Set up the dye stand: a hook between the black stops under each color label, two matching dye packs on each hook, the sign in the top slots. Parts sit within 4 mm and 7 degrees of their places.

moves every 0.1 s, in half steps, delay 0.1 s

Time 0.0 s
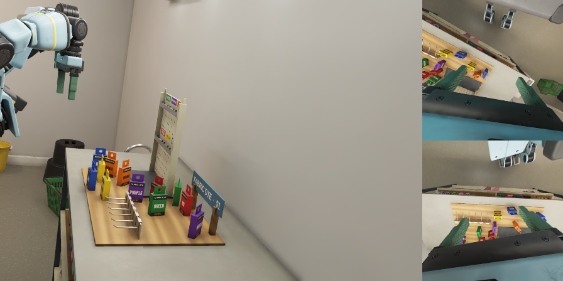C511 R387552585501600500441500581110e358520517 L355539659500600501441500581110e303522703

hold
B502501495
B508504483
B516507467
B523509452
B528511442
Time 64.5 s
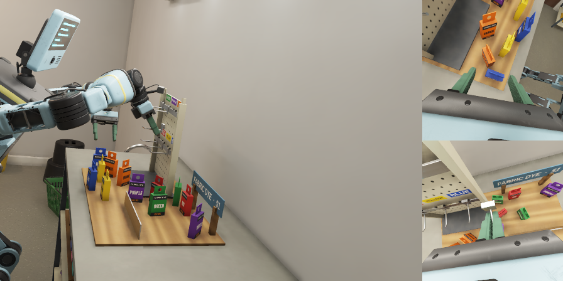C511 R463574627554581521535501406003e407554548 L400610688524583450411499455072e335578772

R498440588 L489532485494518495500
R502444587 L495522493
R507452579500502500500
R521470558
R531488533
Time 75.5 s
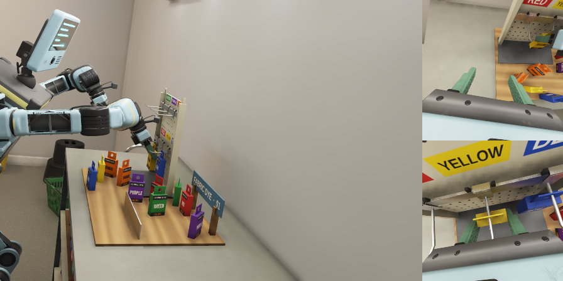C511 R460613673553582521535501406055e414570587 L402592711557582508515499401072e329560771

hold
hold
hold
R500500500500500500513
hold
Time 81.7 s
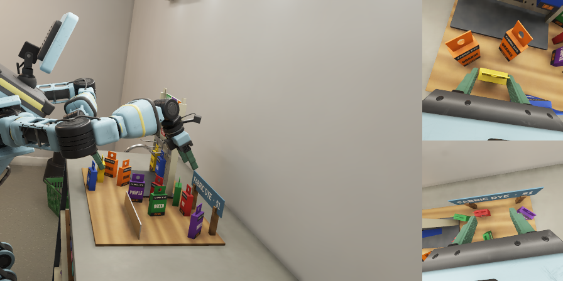C511 R499593590551582525543501410072e418571525 L408630657555582519533500406060e364563720

L500502500500500500497
L500500500
L500500500500500500497
hold
L500500500500500500497
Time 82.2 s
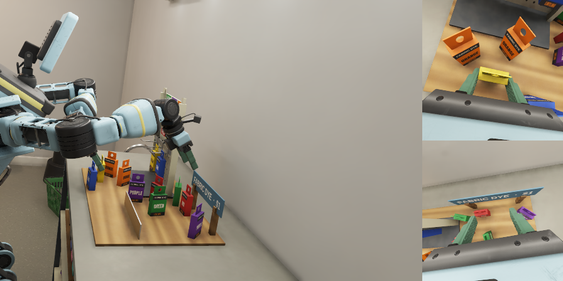C511 R498593590551582525543501410072e418571525 L408631657555582519533499406055e364563720

L500496500
R501500506 L500474500500500500497
R502504516 L500448500500500500497
R503528536500502498500 L500420498500500500497
R505554553500504498500 L502400498e476440502
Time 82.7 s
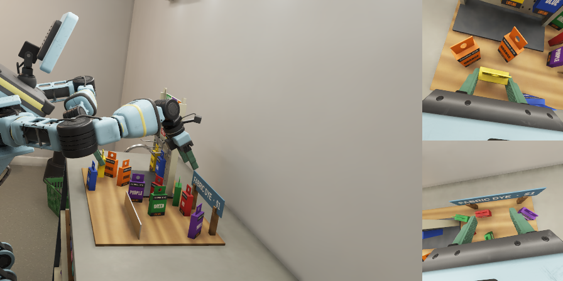C511 R499595593552582524542500409072e420571527 L408620657555582518533499406055e362558721

R508570563502506498500 L502392498500500500497
R508572565502506498500 L507394495
R504566547 L518406496
R502550522 L538424502500498500500
R501528508 L567454512
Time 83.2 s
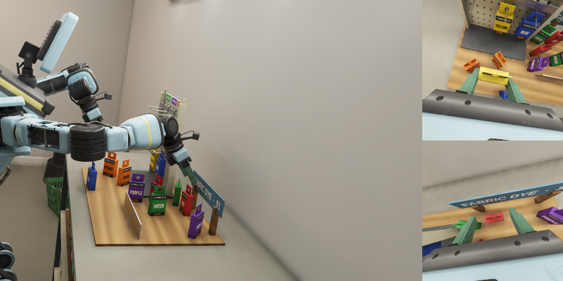C511 R501613607553581523538501408072e425576534 L412594657554582519533499406055e357545720

L590484523
L599516532
L595538531e523532486
L580560526500498498500
L564574520
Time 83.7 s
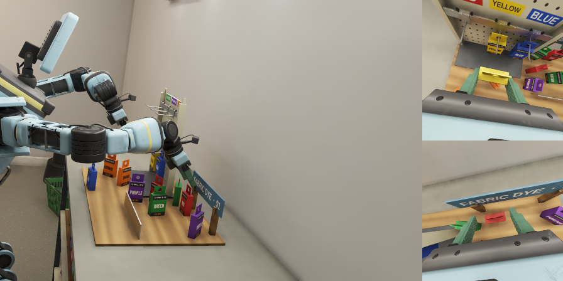C511 R501614607553581523539501408072e425576534 L436599663554582519534500406055e362553716

L543572514
L523554508
L510530505
hold
L500502500
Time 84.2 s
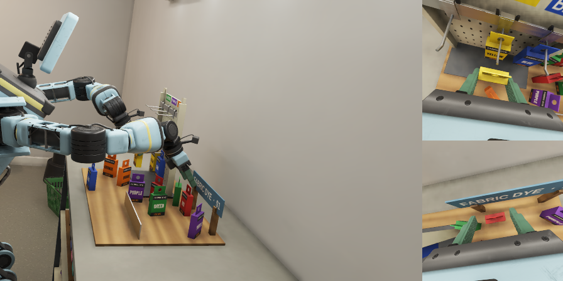C511 R501614607553581523539501408072e425576534 L443610666555582519534499406055e365560716

hold
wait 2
R500522500500500500497 L514502505500500502500
R500546500 L529502513
R500562500500502500497e500514498 L539508516
R500566500 L539510514
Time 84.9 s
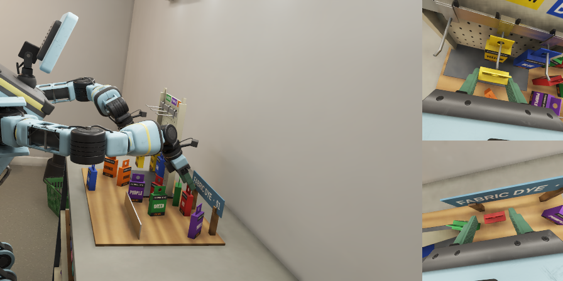C511 R501620607553581523538501408066e425579534 L447611667554582519535500406055e366562714

R500546500500500500497 L533510513
R498524500 L527506511
R500506500500500500497 L516504505
hold
R500500500500500500497
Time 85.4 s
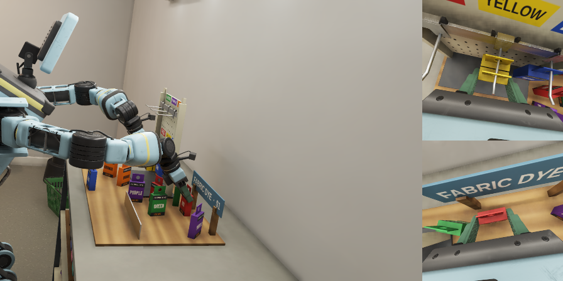C511 R501629607553581523538501407060e425581534 L454613670554582519534500406055e368565712

hold
R500502500500500500497
hold
R500500500500500500497 L502500500502500500513
hold
R500500500500500500497 L500500500
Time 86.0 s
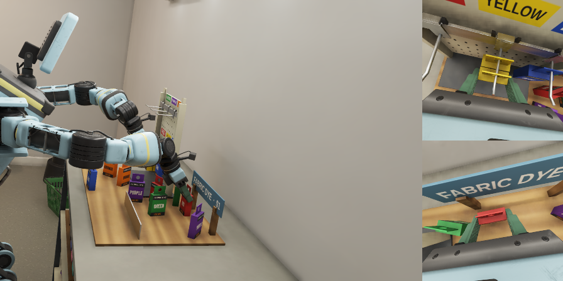C511 R501629607553581523538501407055e425581534 L454613670554582520534500406068e368564711

R500500500500500500497
R500496500500500500497 L496500500
R500474500500500500497 L477500492
R498446500 L453498485498498500504
R488418503 L432490500498496500500
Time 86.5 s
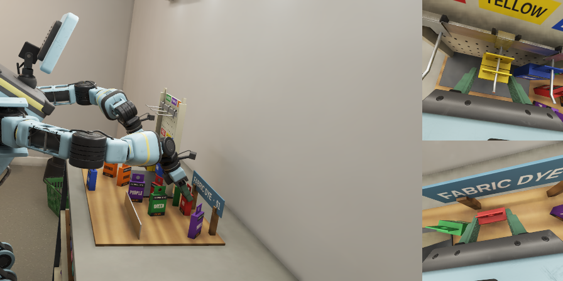C511 R501625607553581523538501407055e425579533 L451613669554582520535500406069e367563714

R474402504500500500497 L420484520500496502500e467466549
R453404508500502500500 L423478551500494502500e456468564
R431418511 L429472574500494500500e444476577
R414440516 L434470584500494500500e438480577
R402458521 L436470584500492502500e435484572
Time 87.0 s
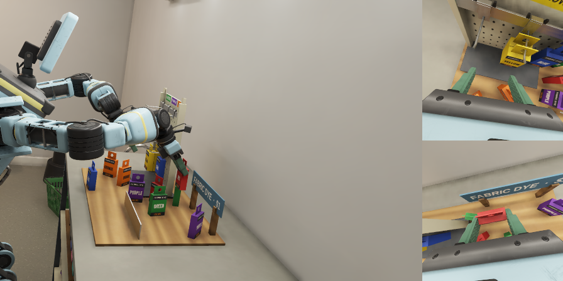C511 R488602609554581522537501407055e422572530 L431607680553582522539500408072e353556732

R399470529 L436470582500492502500e431488568
R400476541500502500500 L436470584500492500500e423486565
R404484555 L438470584500492500500
R409488566e518468546 L436470584500494502500
R420494577e522464562 L436472582502494502500
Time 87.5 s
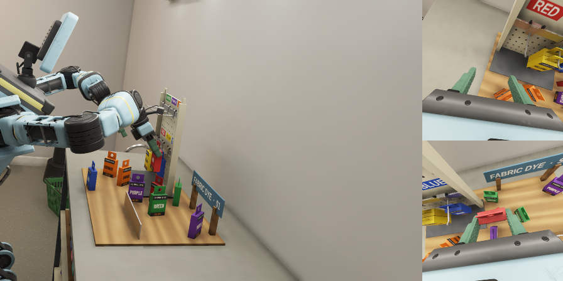C511 R461595620554581522536501407055e424566535 L414599704551582526545499411072e332553750

R426498583500502502500 L436470582502492500500
R433504592 L438470580500492500500
R443508597 L445474573500494500500
R451512598e516480606 L459488552e438506520
R456514600e508482609 L477498532500498500500
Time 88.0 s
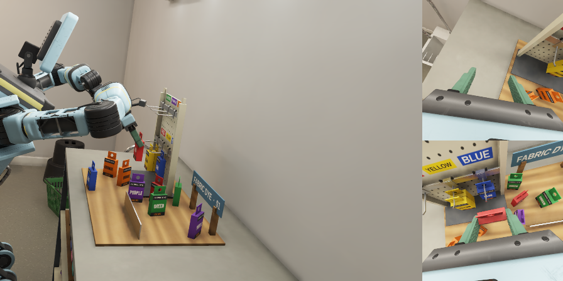C511 R443595644554582521535501406055e430559561 L398591725550582529550500414072e311555760

R458514601e502488611 L491500515
R458516601e494492610 L498500504
R458516601502502500500e486494609
R462518601
R479526596
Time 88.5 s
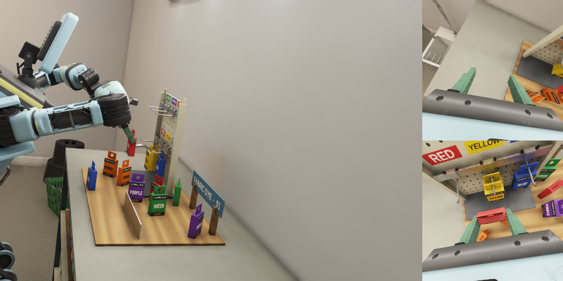C511 R432599672554582520534501406055e428557592 L396591728550582529551500414072e309556760

R498538586
R519540558
R529534531
R523520510
hold
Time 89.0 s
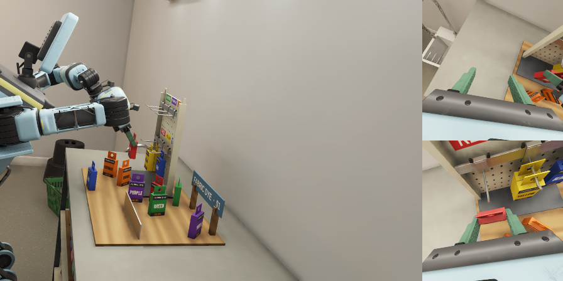C511 R434608689554582520534501406055e425563604 L396591728550582529551500414072e309556760

hold
R500500500
hold
hold
hold
R516502504
